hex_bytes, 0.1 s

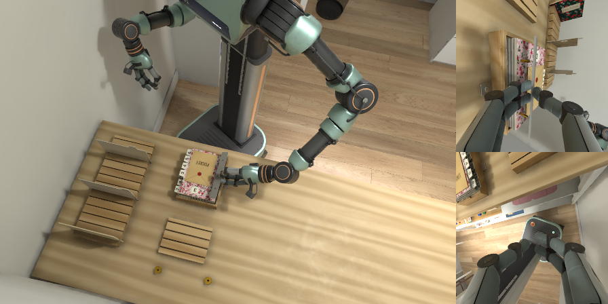R -233 1120 799, 28 91 -30, -85 38 36, 7, tips 0 -12 145, 12 13 147, -12 12 147. L 37 1152 444, -86 49 12, -48 -87 12, 0, tips 0 8 144, 12 -6 146, -12 -6 146. Base. Camera 1245, 4 90 42, 100 -5 0

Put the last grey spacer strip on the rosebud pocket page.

800800800800800800F088008008008008008008008008008037F48218087F17E7FFF800800800800800800800800800800800800
